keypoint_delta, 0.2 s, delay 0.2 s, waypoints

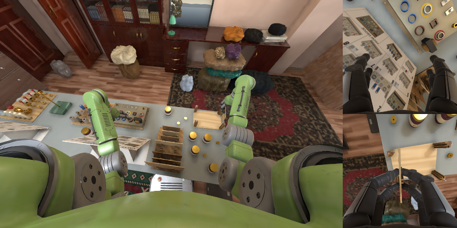R 383 679 447, -1 100 -1, -97 -1 24, 0, tips 18 -6 146, 18 8 146, -18 8 146, -18 -6 146. L -345 659 332, 0 100 0, 75 0 66, 126, tips 18 74 147, 18 -74 147, -18 -74 147, -18 74 147. Base. Camera 878, 0 85 52, 100 0 0

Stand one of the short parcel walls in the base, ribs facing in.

R532530517503500506502500501t500521488i500469481m500469481r500531480 L500500500501500499500500501 B500500500
